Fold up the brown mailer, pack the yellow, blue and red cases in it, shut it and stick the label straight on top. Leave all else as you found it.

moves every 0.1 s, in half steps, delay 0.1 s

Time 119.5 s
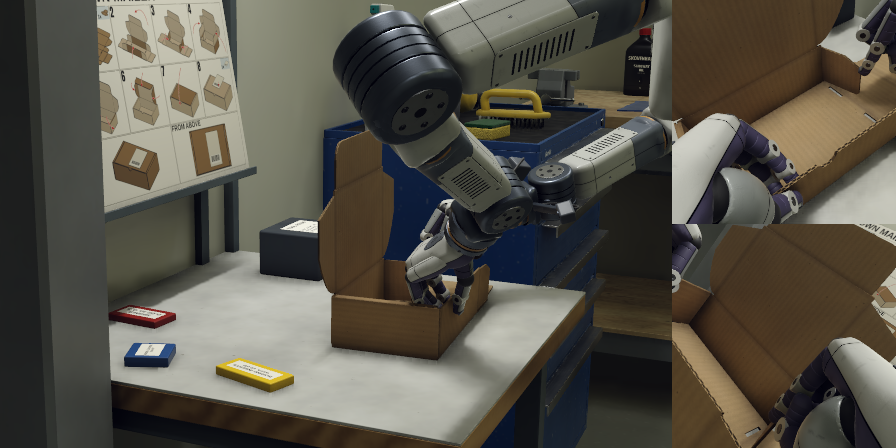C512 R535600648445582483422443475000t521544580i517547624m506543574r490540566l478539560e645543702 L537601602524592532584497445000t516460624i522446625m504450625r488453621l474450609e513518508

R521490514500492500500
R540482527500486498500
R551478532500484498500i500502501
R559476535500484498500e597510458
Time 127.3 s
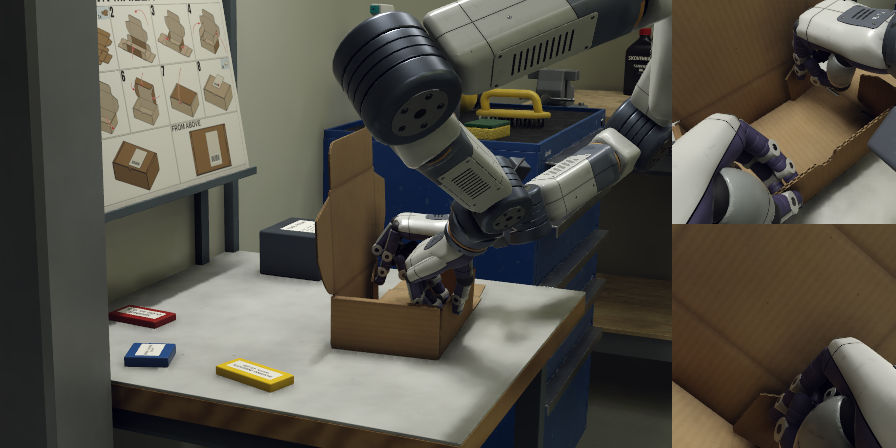C512 R516602639444582508418443511000t521544580i517548624m506543574r490540566l478539560e619554690 L537601603523592532584498446000t516460624i522446625m505450625r488453621l473448610e513518508

R533496515499458492500i499503501
R530494518499456494500 Li498514494m500510495l492503499
R526492522500456496500
R522490526498458502500i500501500
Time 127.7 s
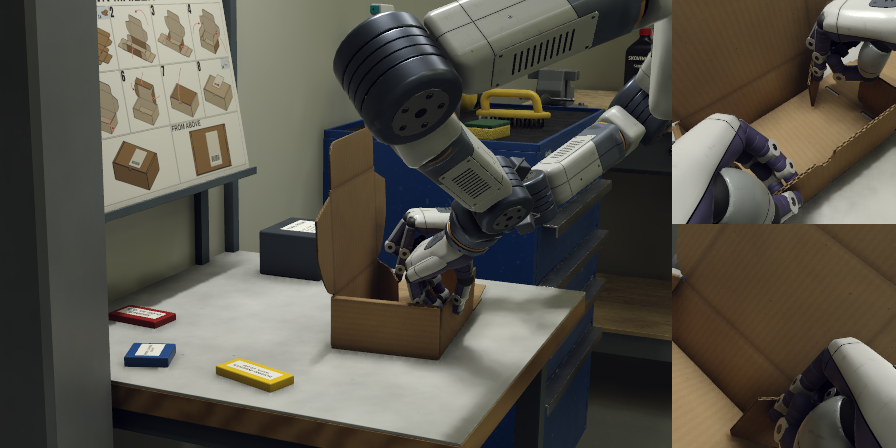C512 R522601641448585494416447490000t521544580i517548625m507544575r490540566l478539560e624545701 L537601603524592532584498446000t516460624i522446625m504450625r488453621l472448610e513518508

R520486528497458508500i500499500
R518486527495462510500
R514486529497466508500e588558450
R513488531496470504500e575566438 Li497514494l493502500
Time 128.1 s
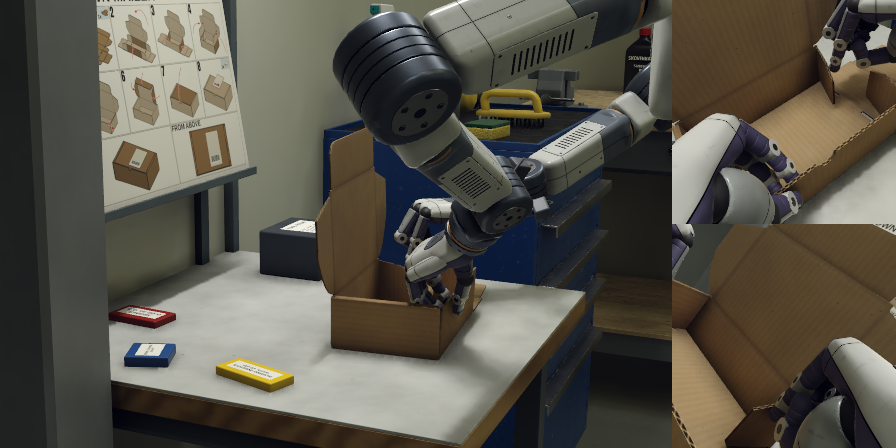C512 R526598646448582476425443466000t521544580i517548625m507544575r490540566l478539560e638545702 L537601603524592532584497446000t516460624i523446625m503450625r488453621l473449609e513518508

R513480533496468504500
R511472535497464506500
R506474528497470506500
R501486514496484504500 Lm502511494r501502499l496503499
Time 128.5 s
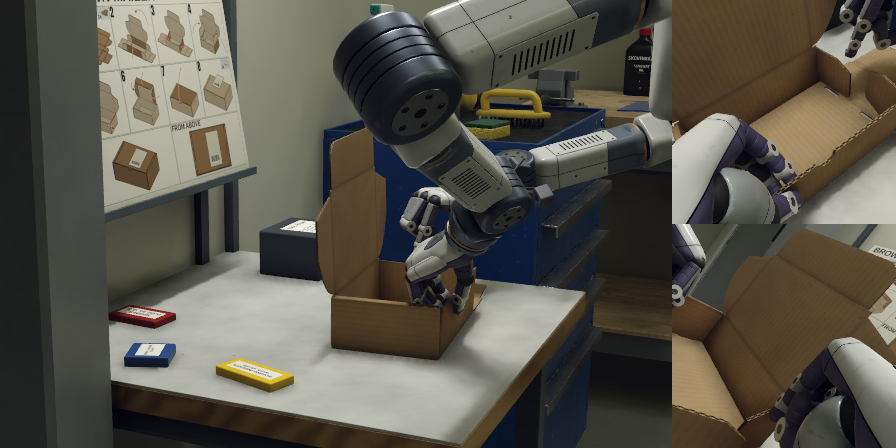C512 R529594652452580464436440452000t521544580i517548625m507544575r490540566l478539560e644551695 L537601603524592532584497445000t515460624i521446625m503450625r488453621l471449610e513518508

hold
hold
Lm496510494r500501500
R506502499502498500500
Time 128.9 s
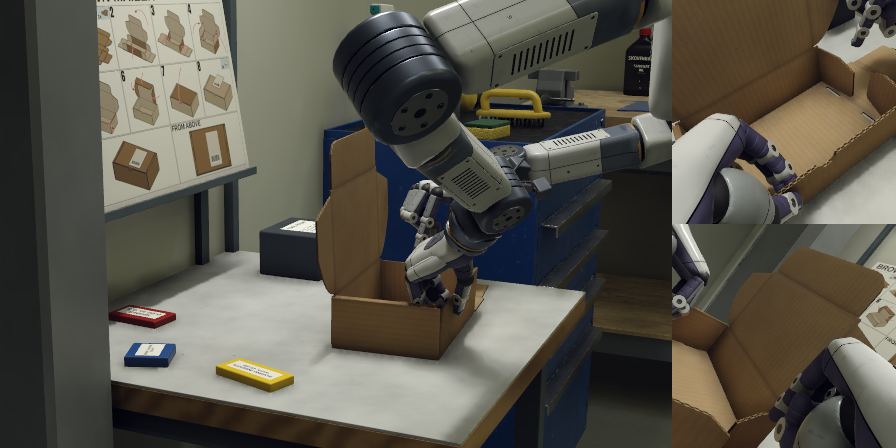C512 R529593653452579461439438450000t521544580i517548625m507544575r490540566l478539560e643551695 L537601603524592532584497445000t515461624i521447625m509449625r488453621l472450609e513518508

R530508497504490502500
R556514495504480502500 Lm501510494r500502499l498502499
R568520492504476502500
R555526491506476501500
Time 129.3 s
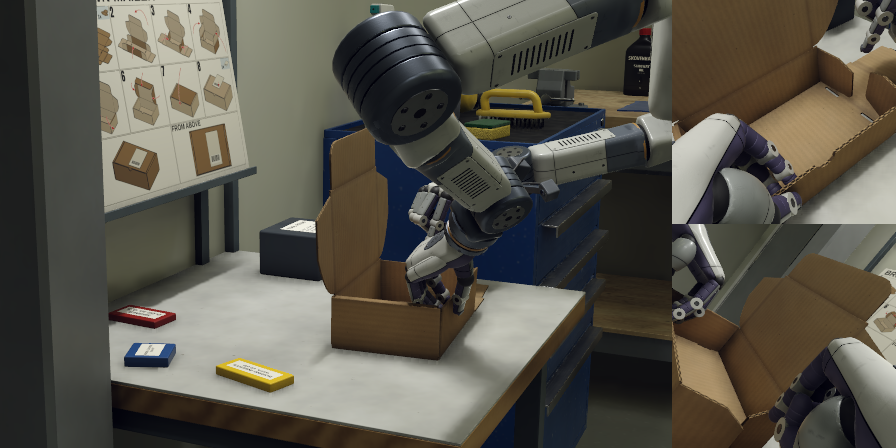C512 R535595652454579460443439445000t521544580i517548625m507544575r490540566l478539560e646550695 L537601603524591532584497445000t515460624i521447625m503450624r488453621l471450609e513518508

R525544492506478499500e490506497
R497554488504476498500
R474544478504470496500
R467522465504464498500
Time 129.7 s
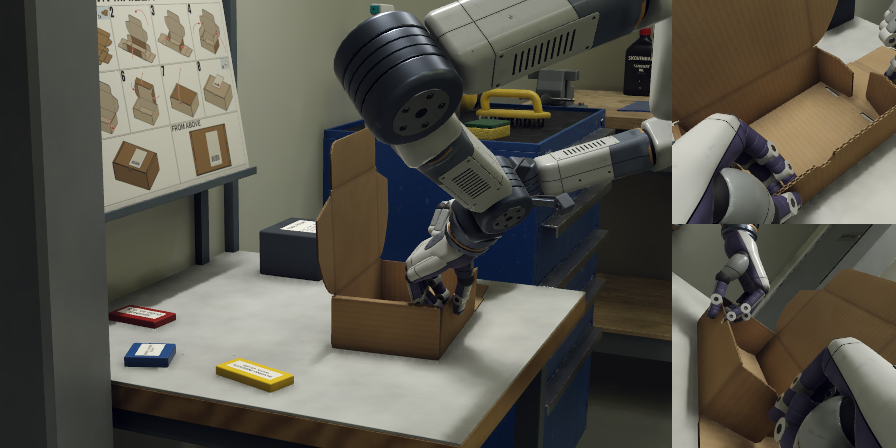C512 R541603650462581455454441434000t521544580i517548625m507544575r490540566l478539560e642553693 L537601603524591532584497445000t515460624i521447625m504450624r488453621l472451608e513518508

R470504458506462498500i500499500
R480500455508460495500
R486498455512460495500i500501500
R492500454512460495500i500501500
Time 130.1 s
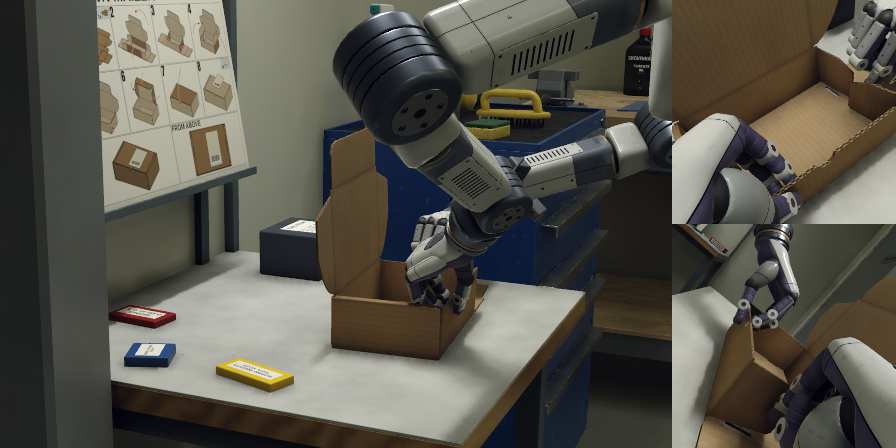C512 R537605643474583450469444423000t521544580i517547624m507544575r490540566l478539560e631554693 L537601603524591532584497445000t515460624i521447625m504450624r488453621l472451608e513518508

R502500452514462497500
R510500453514462497500
R518500456516462497500e454488500
R516498471512470497500e464488503
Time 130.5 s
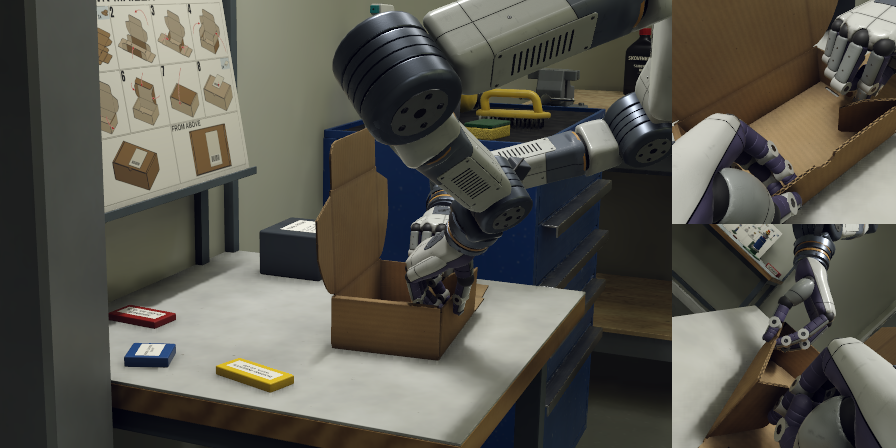C512 R538605634489587453489452413000t521544580i518545624m507544575r490540566l478539560e619553692 L537601603524591532584497445000t515460624i521447625m504450624r488453621l472451608e513518508

R498496504502496500500i499503501e493492507
R479490536492522501500
R471482561486536501500i499504501
R474472572484534503500i499504501 Lm501509495l498501500
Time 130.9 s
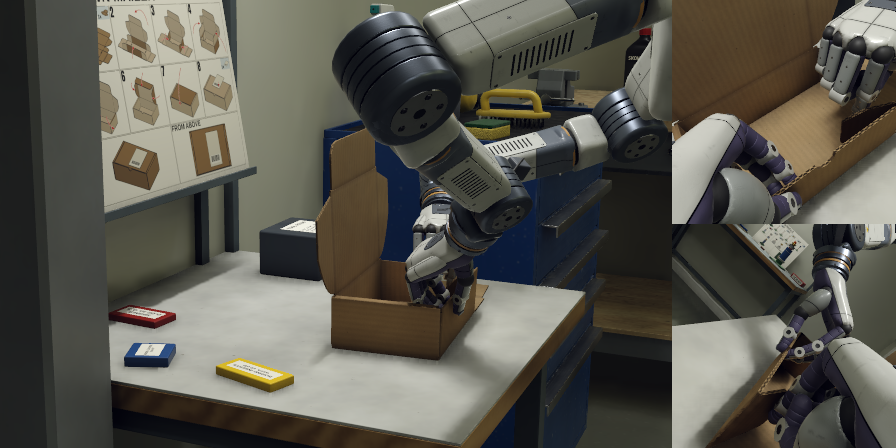C512 R538604633492589455494454411000t521544580i517546624m507544575r490540566l478539560e616552692 L537601603524591532584497445000t515460624i521447625m504450624r488453621l472451608e513518508

R483460584480528504500i500502501
R489456583480520506500
R495468557486512503500i500501500
R498486522494504502500
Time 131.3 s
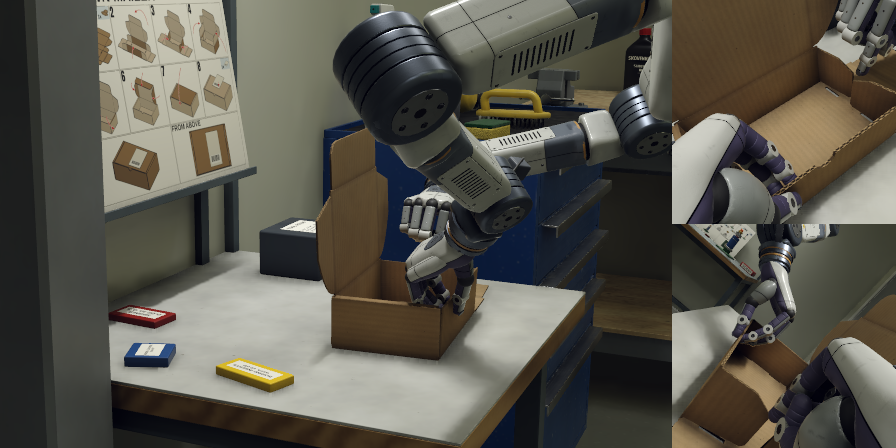C512 R534597648481583447479444420000t521544580i517548625m507544575r490540566l478539560e623550696 L537601603524591532584497445000t515460624i521447625m504450624r488453621l472451608e513518508

R500500500
hold
hold
hold
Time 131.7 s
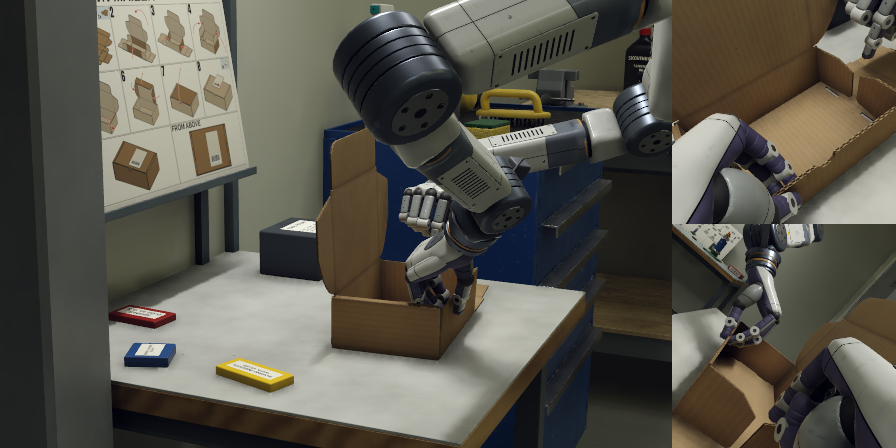C512 R534595651479581445478441422000t521544580i517548624m507544575r490540566l478539560e624550696 L537601603524591532584497445000t515460624i521447625m504450624r488453621l472451608e513518508

R527504530494500499500 L502502496500500500500
R553506560490500499500e540486519 L502494496500500502500
R573508580488500497500 L500484498502498504500
R573506580488500499500 L500474502502498506500
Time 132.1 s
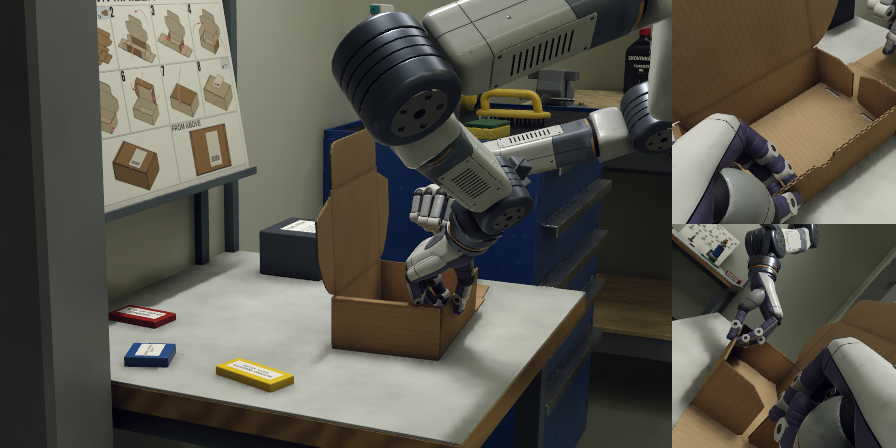C512 R540596658479579442477438425000t521544580i517548624m507544575r490540566l478539560e627549697 L537601602524592532584498445000t515460624i521447625m504450624r488453621l472451608e513518507

R563512585486500499500 L500470502503500508500m501510495r501503499l501499501
R550518590486500501500 L500468500503502508500t497478490i499513494m501509495
R536530589486500503500 L498472500502500506500t497483493i500510496m501507496r500502499e498488496
R525544578488498503500 L498476500502500506500e496486498
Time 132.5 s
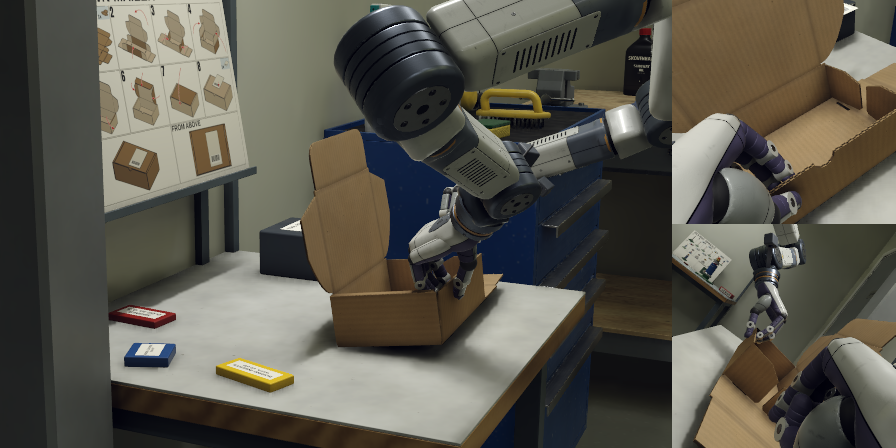C512 R552598674479573435477432431000t521544580i517548624m507544575r490540566l478539560e633547700 L537595602519592534584503445000t515460624i520446625m505450625r488453621l472450609e513517506

R514568547492498503500 L498484500r500501499e498492500
R503580514496498500500 Lt497482493m500508496
R495560482498500500500 Lt497484494
R489526467498500500500 Li499510496r501503499
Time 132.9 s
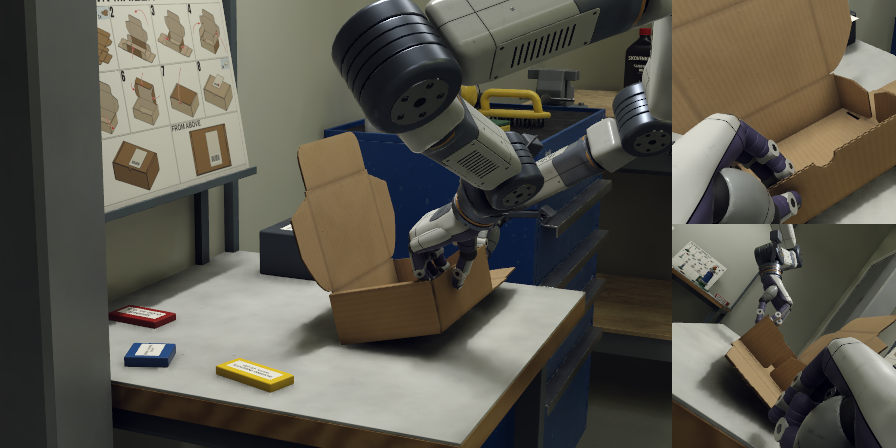C512 R554610682477569431479427435000t521544580i517548624m507544575r490540566l478539560e623550696 L537592603517592535584505445000t515460624i522446625m505449625r487452622l473450609e513515505

R489506463496500500500
R489500465496498500500
R490492475494498502500i499504502 Lt498482492i499511495
R492484481492500503500i499505502 L500502504t499478491i499512495m500509495
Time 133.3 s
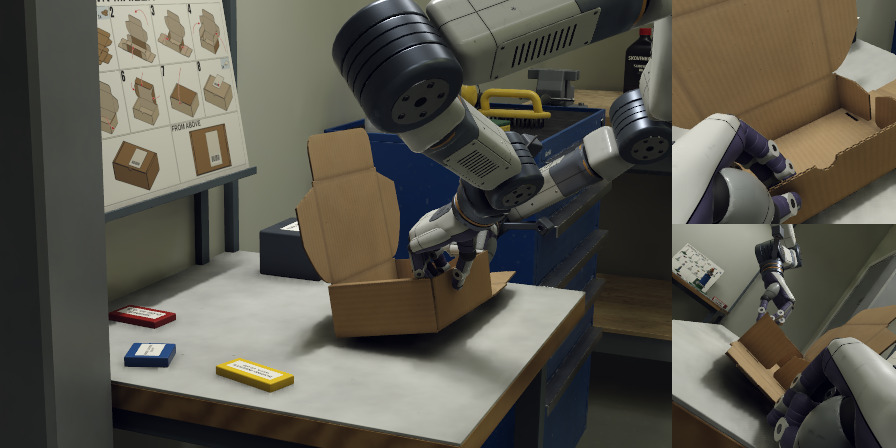C512 R552611676477567429479426436000t521544580i518543622m507544575r490540566l478539560e621553693 L537592602517592535584505445000t514461624i522446625m505450625r488452622l473450609e513515505

R495476486492500503500i499507503e512498505 L500512504500500498500t501475489i498513494
R497474490494500502500e515494509 L502524504499500494500t501473488m500509495
R497474490i499507502 L504534504499500492500r501503498
R497476488496500500500i499505502 L502538504499500490500t502474488i500513494r501504498l499500500
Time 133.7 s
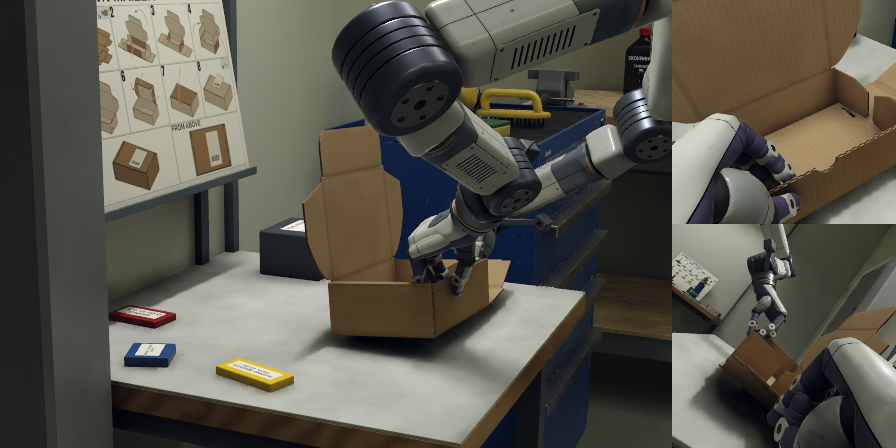C512 R551606674476563426481423440000t521544580i518545623m507544575r490540566l478539560e624552694 L537596602520592534584502445000t513461624i520447625m503450625r488452622l473450609e513517506

R497476488496500500500 L502538502497500490500
R497472488496500500500i499504502 L502534502497500490500
R494462478496500500500 L502522504t503473488i498511496r501505497
R491454469i499504501
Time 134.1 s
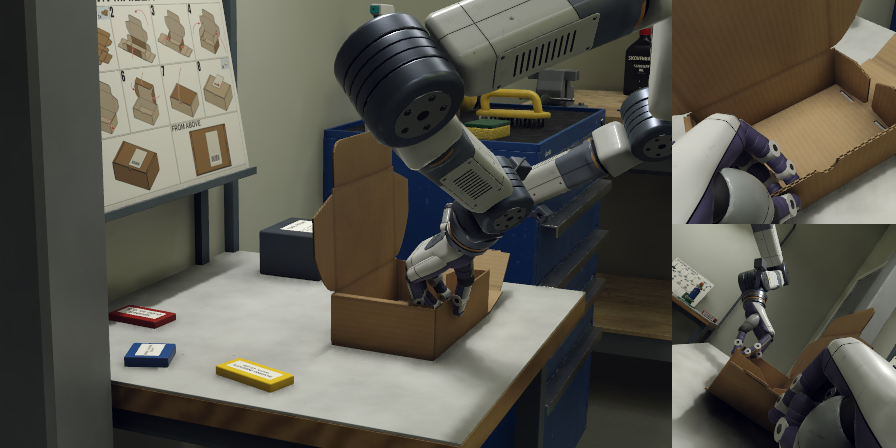C512 R551600671476562425481421441000t521544580i517547624m507544575r490540566l478539560e627552695 L537601602524591533584497445000t513461624i522448624m503450625r488452622l473451609e513518507

R492458454506500498500
R494472450514500497500i499505501
R499486462512500497500i499506501
R499494484
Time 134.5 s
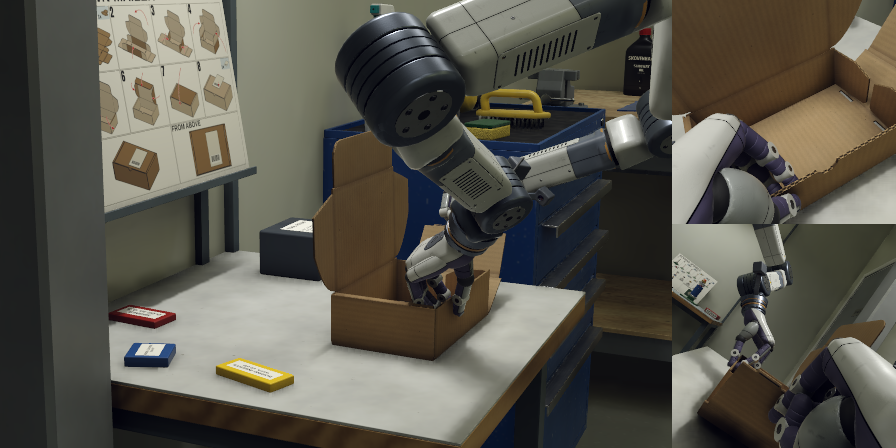C512 R550594663477566428480425437000t521544580i517547624m507544575r490540566l478539560e633551696 L537601602524591533584497445000t513461624i521448625m503450625r488452622l473450609e513519507

Ri499506502 Lt504472488i499511495m502509495l498500500
R498500502500500500500
hold
Ri499502500
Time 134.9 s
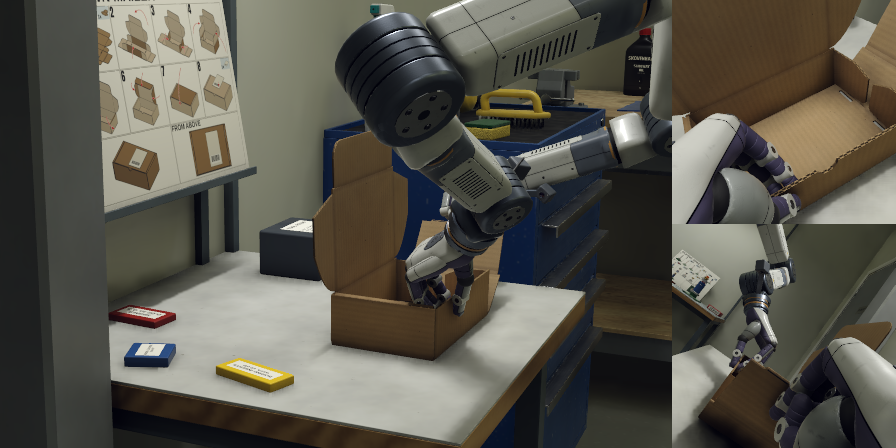C512 R550594663477567429480426436000t521544580i517551626m507544575r490540566l478539560e634550697 L537601602524591533584497445000t513461624i520449624m503450625r488452622l473451609e513519507

Rt500500502i500499500m499500500
Rt500500513i499512503m499500509r500499504
Rt497485535i498532503m498508529r499501523l501498512
Rt495457541i501545500m498536546r498525549l499508536 Lt505472487r500504498l497500500
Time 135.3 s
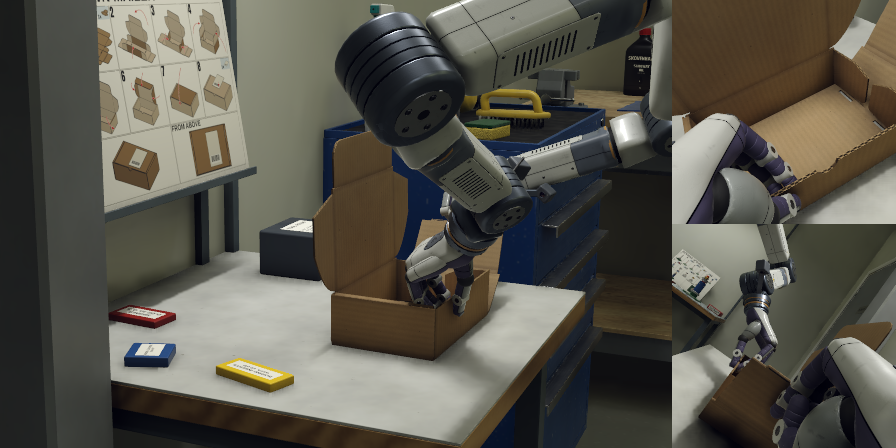C512 R550594663477567429480426436000t520543595i516561628m506543586r490538573l478538562e635550697 L537601602524591532584497445000t513461624i520448624m503450625r488452622l473451609e513518507

Rt495447529i504543497m498559540r497552551l495539547
Rt497457510i505531496m498553521r498564531l493565530
Ri504519495m500531504r500541508l496553509
Rt500493498i503514495m501511499r500517499l499528495 Lt506472487l496499500
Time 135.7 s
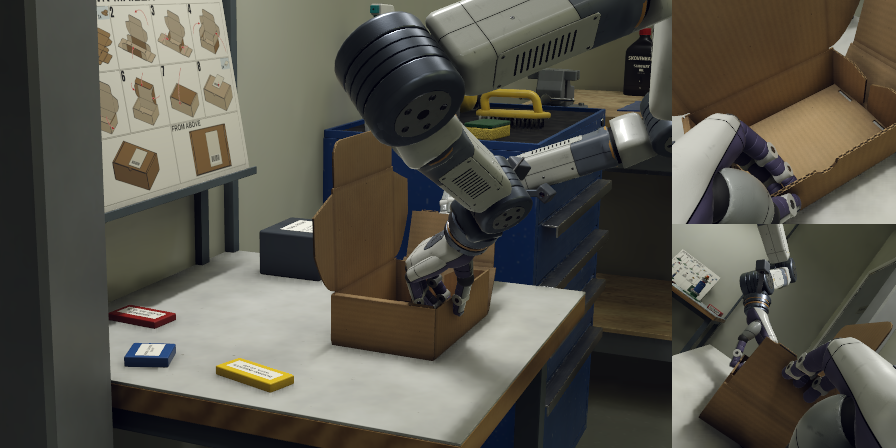C512 R550594663477567429480426436096t515490624i520602625m503601626r487599623l472594607e635550697 L537601602524591532583497445000t513461624i520448624m503450625r487452621l473451609e513518507

Ri501505498m501506499r500508498l500511495
Ri500500501m501505499r500506499
R498500498t500507501i500492502m500496500r500497499l500499500 Ll494499501
R503498484502506498500t500509501i500489502r500495500l500497502e521492506
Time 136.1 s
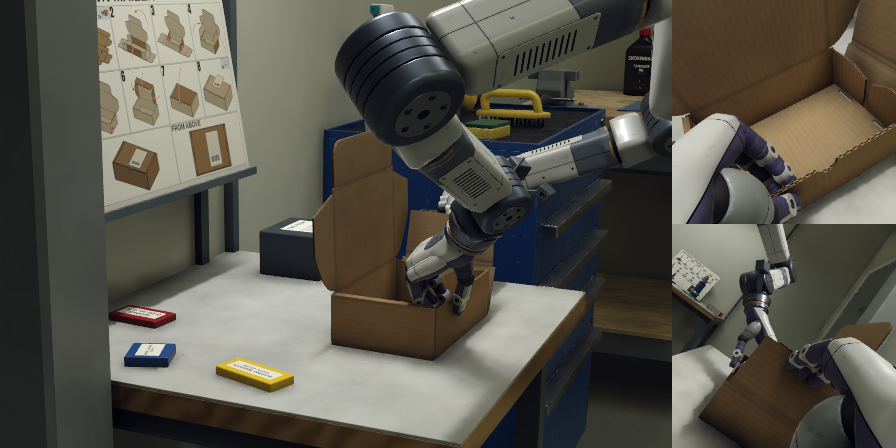C512 R550594663477567429480426436096t515489623i521607624m504606625r488605622l472604603e635550697 L537601602524591532583497445000t513461624i520448624m503450625r487452622l473451609e513518507

R509494463506512498500t500513501i500488501m500490500r500491500l500493504
R514494451508516497500t499513500i500493499m500487500r500488500
R512492447508516497500t499506500i500491499m500488500r500488500l500493503
R494490454508512497500t500505500i500496500m500495500r500495500l500492503
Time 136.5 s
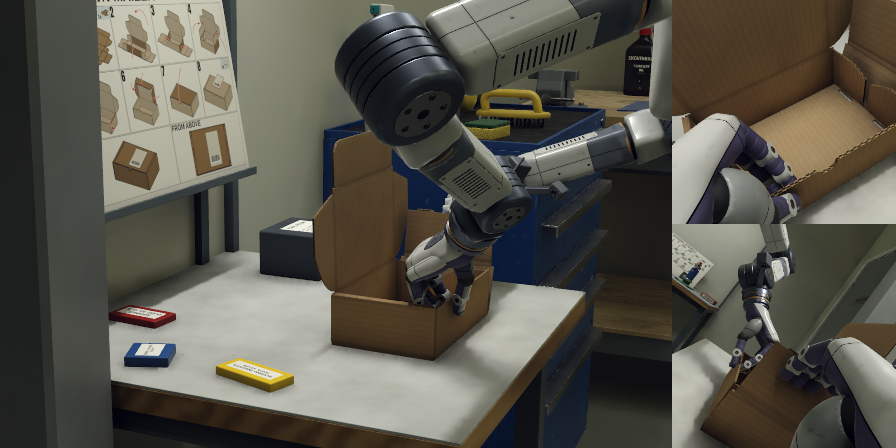C512 R552593654472570434473429435071t515505624i521591625m504590625r488590622l472596607e643549698 L537601602524591532583497445000t513461624i520448624m503450625r487452622l472449610e513518507

R476488458508506497500t500504500i500495500m500495500r500495500l500492503
R465488461506502498500t500507500i500499500m500499500l500494502
R461492463506500496500t500514500i500495500m500497500r500496500
R463502463508500495500t501523498i500490500m500495500
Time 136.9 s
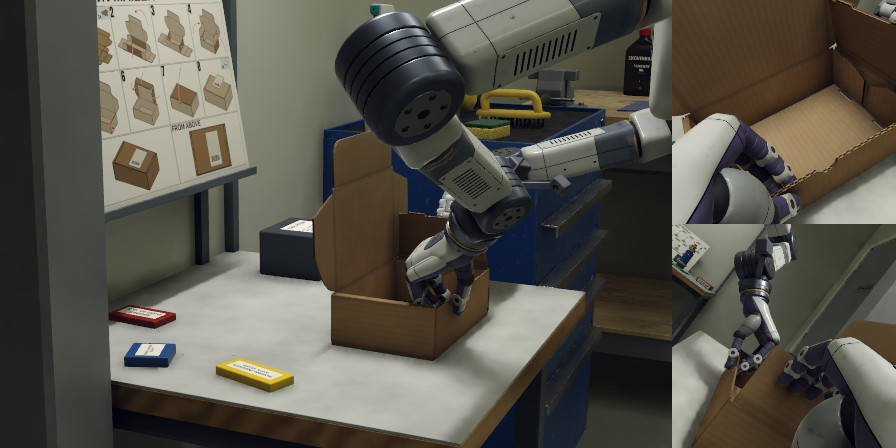C512 R548591648472573438470432433062t515509624i521585625m504587625r488586622l472588610e643549697 L537601602524591532583497445000t513461624i520448624m503450625r487452622l472449610e513518507

R463514465510500497500t500498500i499500500m500498500e463508495
R467528469512500495500i500503500m500499500e465508495 Lt507473488i501510496l495501499
R472536476513500493500i500507500m500501501e467508495
R480542480519500490500i500505500e472502500
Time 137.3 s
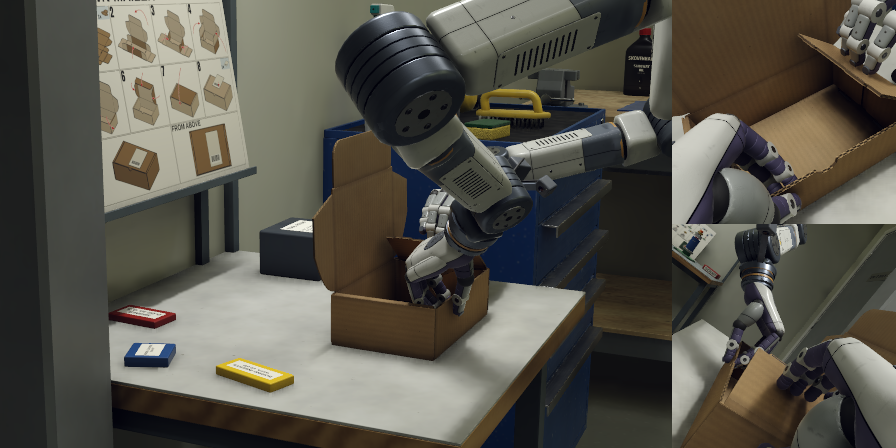C512 R541595641475579444468439428057t515511624i521584625m504584625r488585622l472587610e635551696 L537601602524592532584497445000t514461624i522448625m503450625r487452622l474450609e513518507

R487542483525502488500 Li499508496l491499500
R493528491521502492500t500499500i500499500m499501500
hold
hold
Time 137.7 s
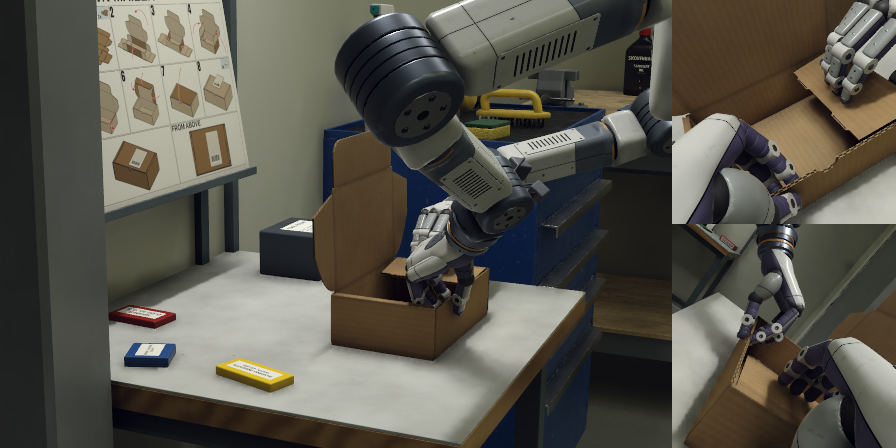C512 R539600639479586454464449421061t515510624i521585625m504585625r488585622l472587610e632550697 L537601602524592532584498445000t514461624i522448624m504450625r487452622l475450609e513519507

R500502502500500498500 Lt507473488r502505498l489499501
R498502502
Rm500499500
R498504500504500498500t500502500r500495500l500495500
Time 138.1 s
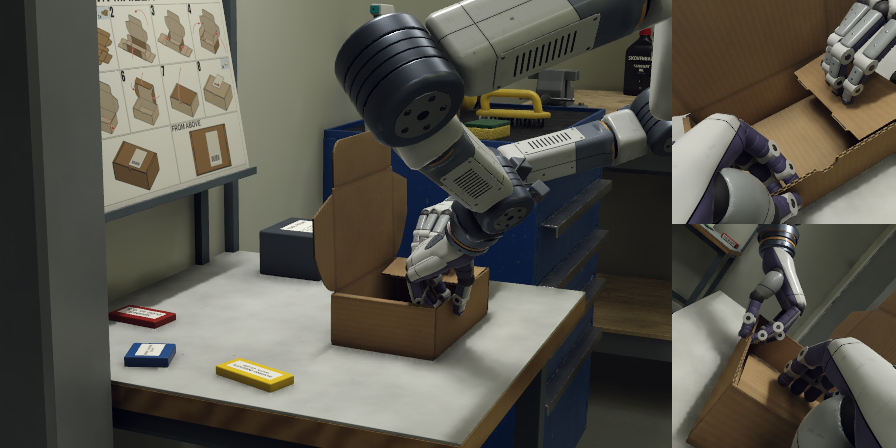C512 R540600639479587454464450421061t515509624i521585625m504586625r488585622l472587610e632550697 L537601602523592532584498445000t515461624i522448624m504450625r488452622l473448610e513519507

R496508498512500495500t501507500i500497500m500498500
R496512496517500493500t501508500i500496500
R496512496519498492500t500507500i500496500m500498500r500498500l500498499
R496514498517498491500t500506500i500495500m500497500r500497500l500497499
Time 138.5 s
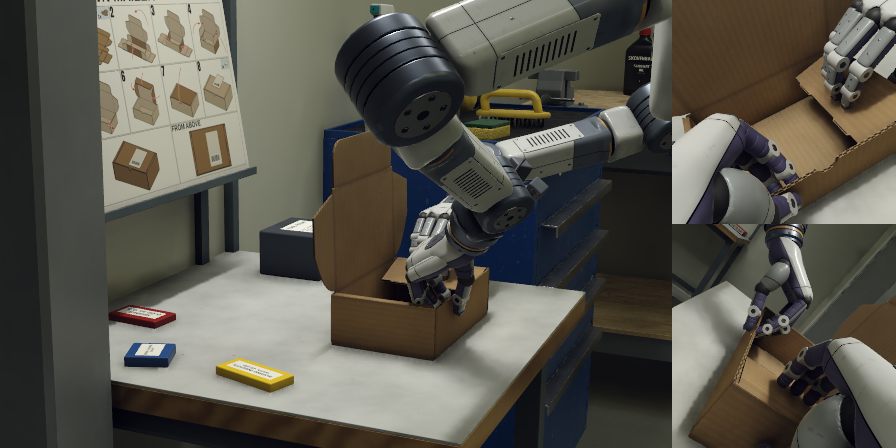C512 R539602639483591463462459417052t516516624i521582625m504584625r488580622l472582610e629548699 L537601602523592532584498445000t515461624i522448624m504450625r488452622l473448610e513519507

R496514500517500493500i500495500m500496500r500496500
R498514500515500493500t500505500i500495500m500496500r500496500l500497500
R500516502515500493500t500505499i500495500m500496500r500496500l500497500
R498516504513500493500t500505499m500496500r500499500l500497500
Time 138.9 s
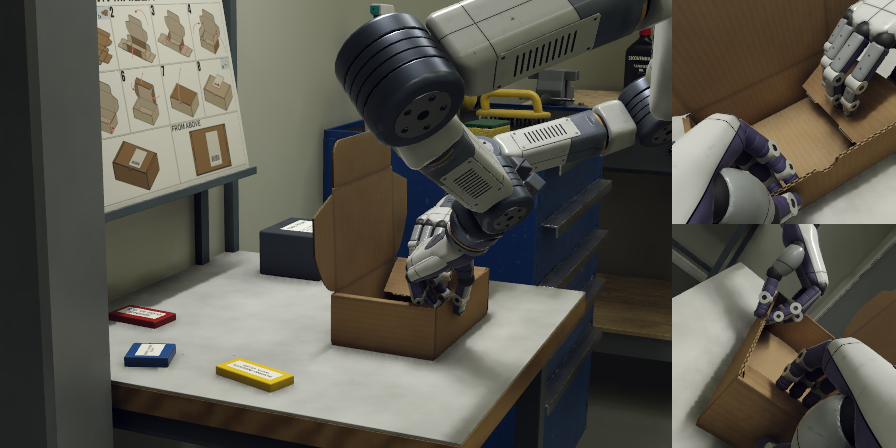C512 R539604639487595471461468414045t515520624i521579625m504580625r488577622l472578609e627547700 L537601602523592532584498445000t515461624i522448624m504450625r488452622l473448610e513519507

R500514504514500495500t500505499i500495500m500496500r500499500l500497500
R500514504513500493500r500499500l500497500
R500512504517500493500t500503500i500495500m500497500
R500512504519500490500t500503500l501497500
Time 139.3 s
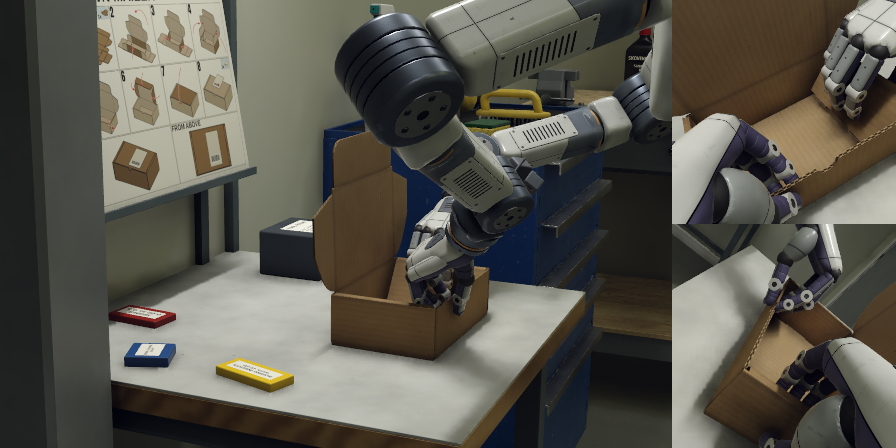C512 R540606640491598480460478411036t516525623i521576625m504576625r488575622l472574609e625546701 L537601602523592532584498445000t515461624i522448624m504450625r488452622l473448610e513519507

R500510502521500490500t500503500i500496500m500497500r500499500 Lt508473488i499507497m501508496r501505497l490502499
R500510502517500493500t500503500i500496500m500497500l500497500
R498506502510500495500t500504499i500495499m500497499r500499500
Rt500505499i500494499m500496499r500499500l500497500
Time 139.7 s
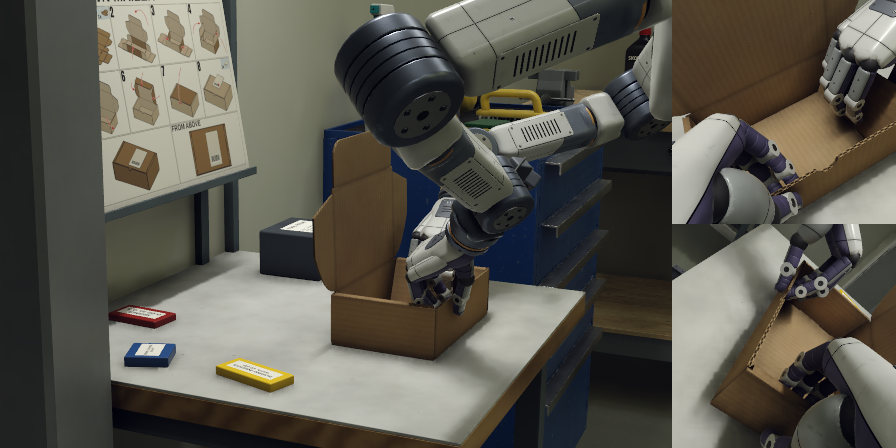C512 R540608640496600493459492409029t516528623i521572626m504573625r488574622l472571609e620544701 L537601602523592532584498445000t515461624i522447624m503450625r488452622l474449609e513519507

Rt500506499i500494499r500499500
Rt500506499r500498500 Li499508497l488501500
Ri499494499m500497500l500498500 L498500500500500500500
Rt500506499
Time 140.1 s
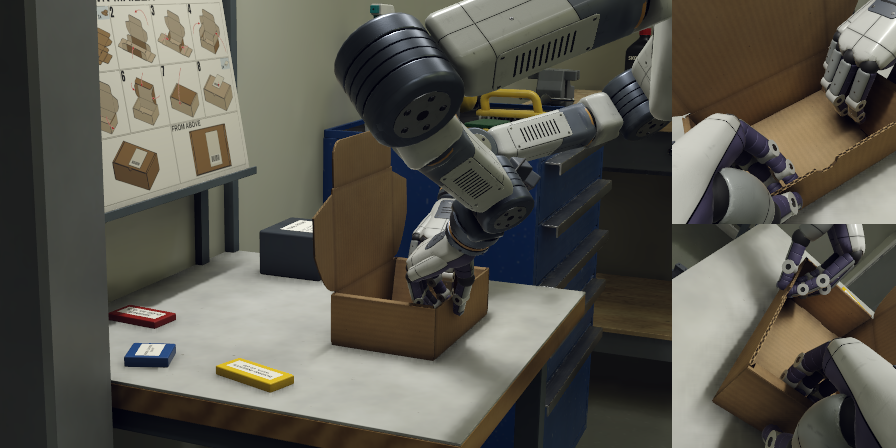C512 R540608641497600493459492409024t516531623i521570625m504571624r488573622l473569609e620544701 L537601602523592532584498445000t515461624i522447624m503450625r488452621l473448610e513519507

Rr500498500l500498500
Rt501506499i500495499m500497500
Rt501507498i500494499l500499500 L500502500
Rr500498500l500499500 L500504500t506477490i499507498l492503499
R502502498i500494499m501497499 L500508502501498494500t505481493i499505499m501507497r500504498l493503499
R504502498l500499500 L500514502503498492500t504484494i499503499m501506497r500503498
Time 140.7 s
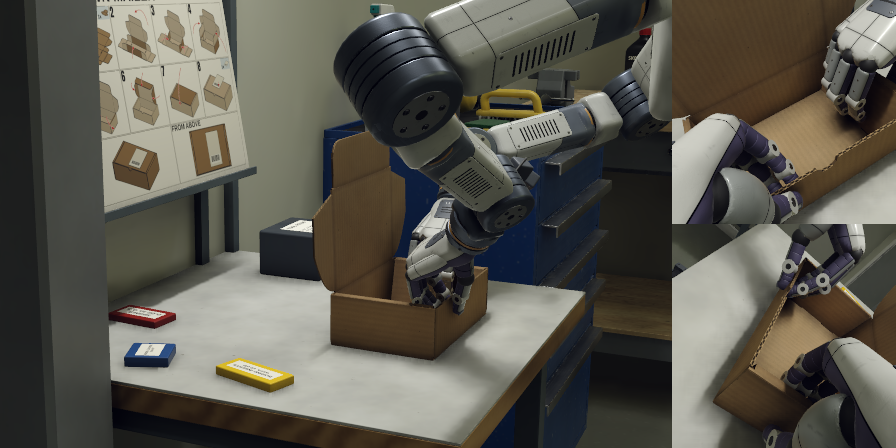C512 R540608641497600493459492409023t515531623i521569625m503569625r488570622l472567609e620544701 L537601602523592531583498445000t516461624i522447625m503449625r488452621l471447610e513519507

Rr500498500 Lt504485495m501505498l493502499
L502514500503498494500t504486495i500502499m501504498r501502499l494502500
Lt503487495r501501499
Lt503488496
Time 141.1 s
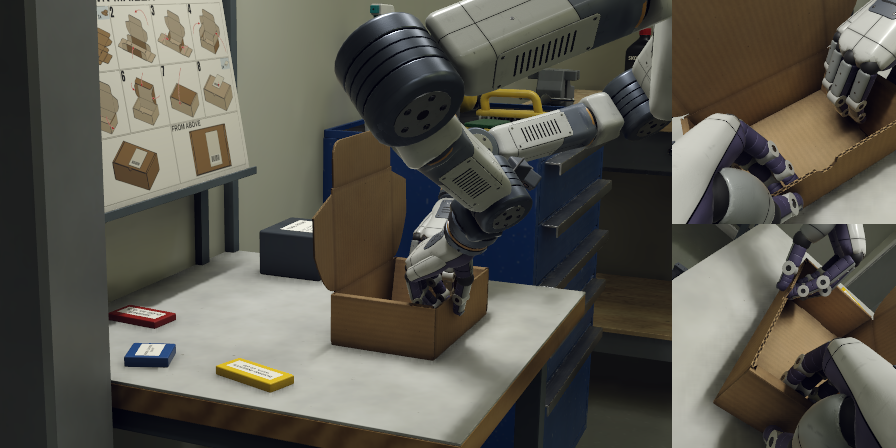C512 R540608641497600493459492409023t514531623i521568625m504569625r488568622l472566609e621544701 L537601603524592532583497445000t515462624i521447625m504450625r487452621l473448609e513519507

Rt503508498 Li500501499m500503499l495502499
R504500506498500500500t504517495i500490498m500495499r500497499 Lt502489496r500499500
R509498517496500502500t504525491i500486496m500493498r500496499 Lt502489497
R510498521492500505500t504525490i500485496
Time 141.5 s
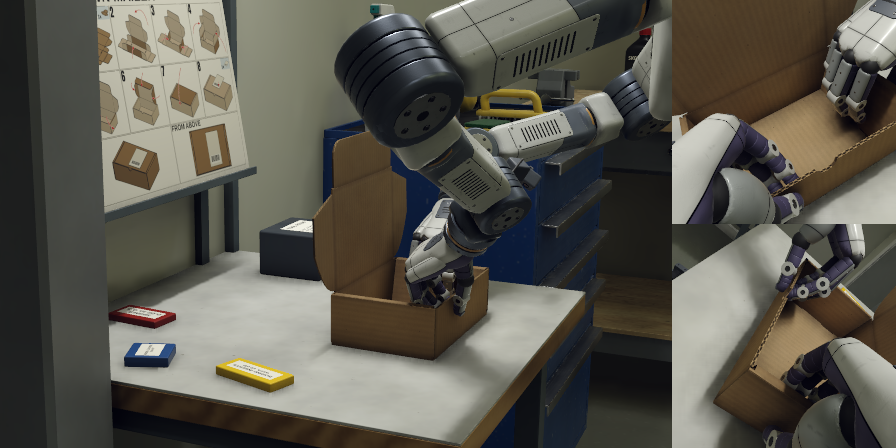C512 R541608641496600492459491409021t515533623i521568625m504568625r488568622l472566609e622544702 L537602603525591532583497445000t516462624i521447624m504450625r488451621l474450609e513519507

R505498518486500505500t504524490i499483495m500491497r500496499l500498500 Li500501500
R501500516485502507500i499481494m500489496r500495498 L498510496t501489496
R499500514483502507500t503521491i499480494r500494498
R499498512481502510500m500489496l501497500
